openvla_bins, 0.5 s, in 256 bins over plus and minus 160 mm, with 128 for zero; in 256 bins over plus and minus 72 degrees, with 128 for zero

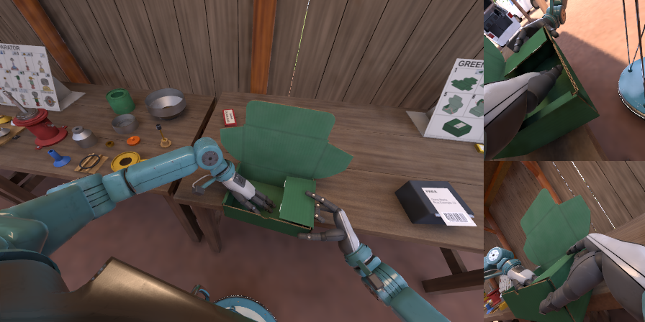R 174 145 510, -94 -21 28, 30 -89 34, 71, tips 15 -12 123, 15 105 124, 6 44 74. L -7 143 603, -10 68 72, -98 -19 4, 30, tips 56 -104 74, 27 -143 97, 4 -153 102. Base. Head 20 50. Camera 1334, 0 -65 -76

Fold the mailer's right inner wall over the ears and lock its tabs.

128 128 128 128 128 128 183 128 128 128 129 124 129 128 128 128 128 128 128 128 128 128 39 128 128 128 128 128 128 129 128 128 128 128 128 128 128
